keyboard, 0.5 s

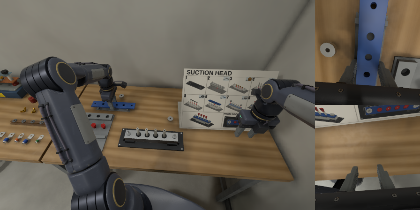R 337 491 291, 0 100 0, 100 0 -6, 40. L -255 612 558, 0 100 0, -7 0 -100, 44. Base. Camera 632, 0 74 67, 100 0 0

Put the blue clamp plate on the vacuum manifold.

L> d47 r63 s44 x24
